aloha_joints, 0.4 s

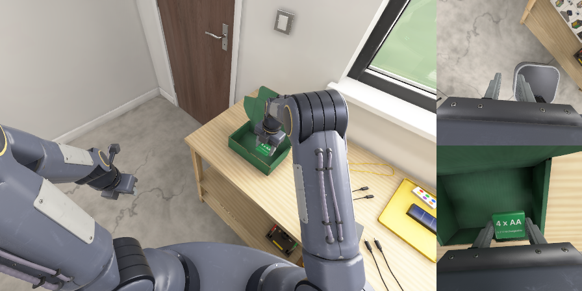R joints -25 61 -33 74 11 52 39, 573 -133 91, -1 0 -100, -62 -78 0, 58. L joints -44 13 -78 136 4 22 -36, 299 334 151, 17 0 -98, 0 -100 0, 30. Torso joints 560. Base. Head 6 52. Camera 47 9 767, 61 6 -79, 11 -99 0
[-0.776, 0.225, -1.366, 2.368, 0.061, 0.391, -0.634, 0.27, -0.444, 1.071, -0.569, 1.299, 0.187, 0.910, 0.688, 0.52, 0.560, 0.000, 0.000, 0.000, 0.106, 0.910]

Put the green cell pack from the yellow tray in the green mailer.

[-0.776, 0.225, -1.366, 2.368, 0.061, 0.390, -0.634, 0.27, -0.383, 1.197, -0.531, 1.282, 0.209, 0.786, 0.679, 0.47, 0.560, 0.000, 0.000, 0.000, 0.104, 0.910]
